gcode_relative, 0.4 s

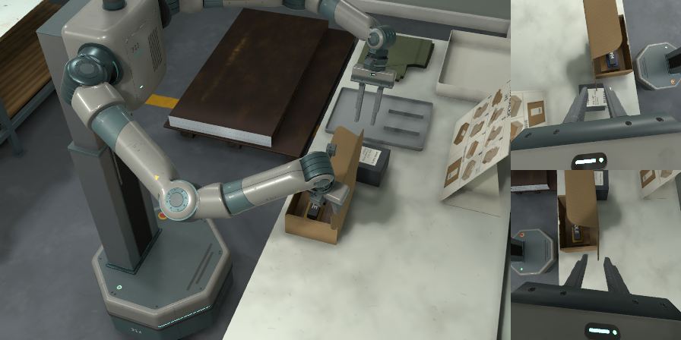R 751 -200 1054, 4 41 -91, 98 -21 -5, 40. L 763 190 1051, -1 -37 -93, -100 0 2, 39. Base. Camera 981 -1274 2290, -27 65 -71, 94 34 -4

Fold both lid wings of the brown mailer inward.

T1 G91 G1 X1.0 Y0.6 Z-0.5 A-0.7 B0.1 C1.7 S40.0
T2 G91 G1 X-0.3 Y0.8 Z0.2
